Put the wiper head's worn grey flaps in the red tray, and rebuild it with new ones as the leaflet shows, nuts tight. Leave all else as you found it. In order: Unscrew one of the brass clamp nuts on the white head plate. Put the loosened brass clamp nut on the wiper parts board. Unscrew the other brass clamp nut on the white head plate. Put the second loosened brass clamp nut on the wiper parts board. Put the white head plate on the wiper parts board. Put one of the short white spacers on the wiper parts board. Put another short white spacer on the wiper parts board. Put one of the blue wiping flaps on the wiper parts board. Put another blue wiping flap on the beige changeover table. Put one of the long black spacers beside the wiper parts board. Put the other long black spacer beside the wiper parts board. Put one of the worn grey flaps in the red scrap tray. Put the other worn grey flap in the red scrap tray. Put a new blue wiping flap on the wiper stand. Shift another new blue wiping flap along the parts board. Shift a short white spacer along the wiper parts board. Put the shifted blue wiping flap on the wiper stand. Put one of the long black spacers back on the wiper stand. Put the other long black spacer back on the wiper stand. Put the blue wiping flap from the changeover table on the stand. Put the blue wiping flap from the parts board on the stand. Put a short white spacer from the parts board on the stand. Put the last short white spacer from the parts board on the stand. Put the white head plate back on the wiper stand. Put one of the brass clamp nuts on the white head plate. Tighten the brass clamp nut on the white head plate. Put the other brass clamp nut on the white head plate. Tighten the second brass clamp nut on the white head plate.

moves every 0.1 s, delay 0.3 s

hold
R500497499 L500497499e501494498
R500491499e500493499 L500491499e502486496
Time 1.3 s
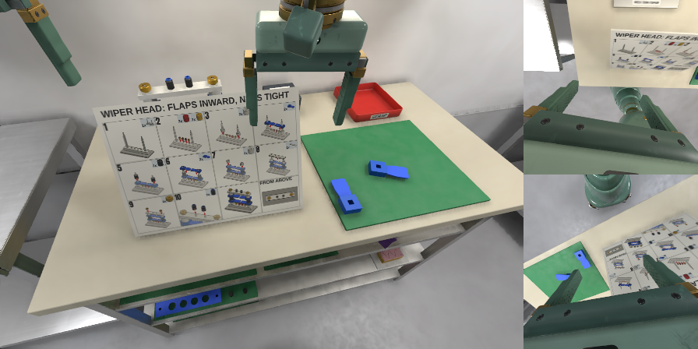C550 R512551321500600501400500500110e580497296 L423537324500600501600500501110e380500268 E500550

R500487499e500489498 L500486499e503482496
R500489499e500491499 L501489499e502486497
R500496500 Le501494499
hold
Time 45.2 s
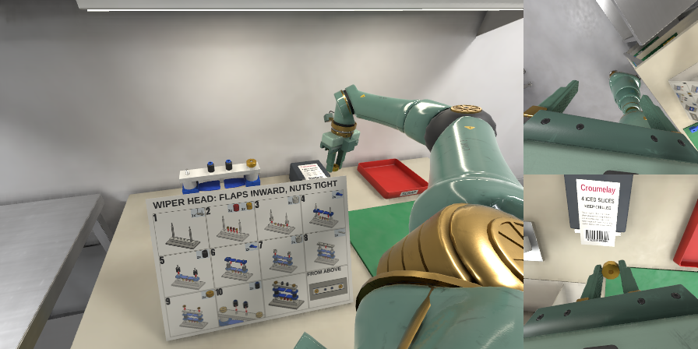C535 R563607406500600500591500541029e584542338 L378542234500600501566500575110e394502165 E451535

R550519468499538500500
R547518467500536500500
R542516468500532500500
R532513474499524500500
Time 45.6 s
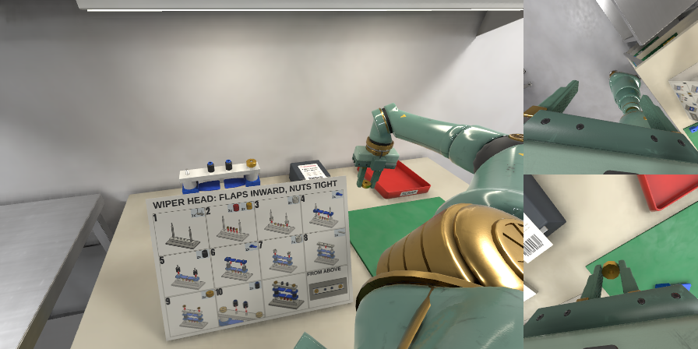C535 R586615394500600500598500481029e599549324 L378542234500600501566500575110e393502165 E451535

R521509482499516500500e508507482
R510504491500508500500e504506490
hold
R500499500
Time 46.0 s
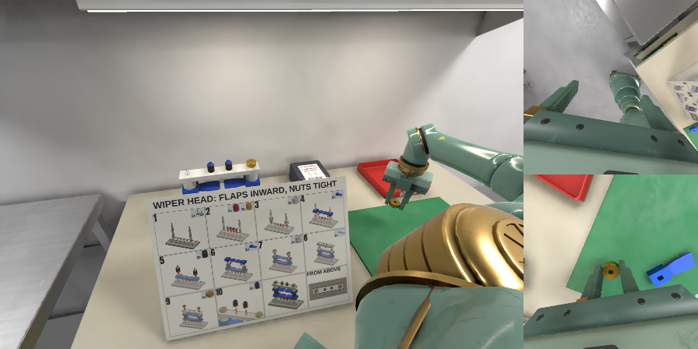C535 R605623380500600500577500436029e608555308 L378542234500600501566500575110e393503165 E451535

hold
hold
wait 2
R499499500
hold
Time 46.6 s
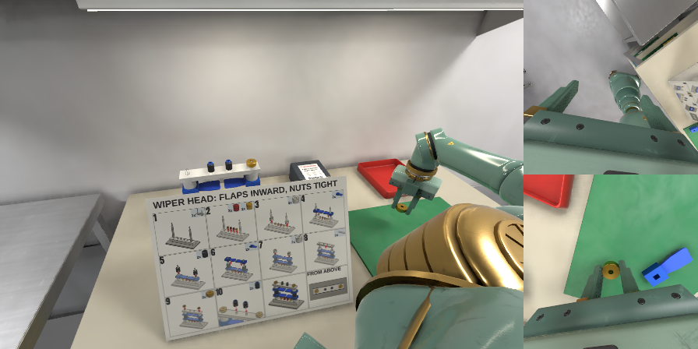C535 R606624378500600500574500433029e608555307 L378542234500600501566500575110e394502165 E451535

hold
R500500500500501500500
hold
R500501500
R500509500
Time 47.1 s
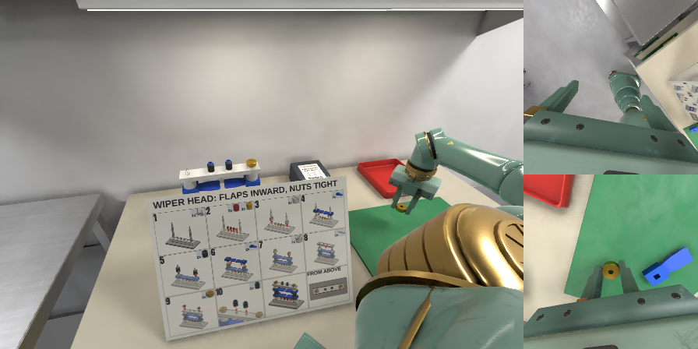C535 R606624378500600500574500433029e608555308 L378542234500600501566500575110e394502165 E451535

R500518501
R501524501
R501526500e495514504
R500521499
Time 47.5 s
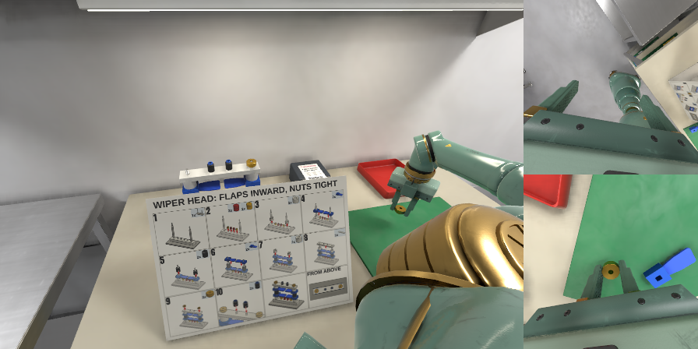C535 R606627379500600500574500433029e608556308 L378542234500600501566500575110e394502165 E451535

R500515499
R500507500
hold
R500500500
